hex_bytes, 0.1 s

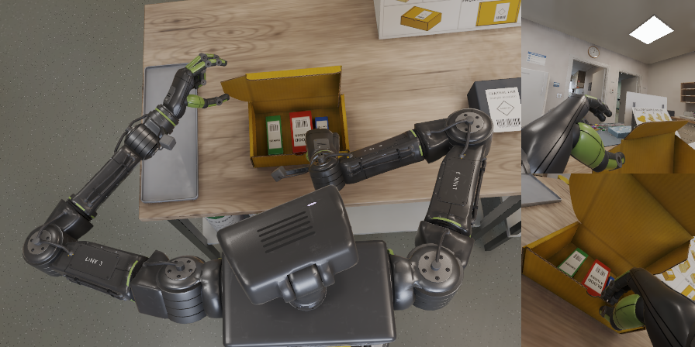R 9 1255 474, -1 100 8, -5 -8 100, 0, tips 16 41 124, 25 52 124, 7 52 124, -10 43 56, -22 42 51. L -194 1064 587, 85 39 36, 2 66 -76, 63, tips 15 -8 125, 24 -86 125, 6 -86 126, -10 -40 66, -22 -39 60. Base. Camera 2179, -9 94 32, 100 10 0

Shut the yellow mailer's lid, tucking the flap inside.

800800800800800800FFF8008008008008008008008008008008008008008008007B67F879F7A8807777580800800800800800800800800800800800800800800800800800800
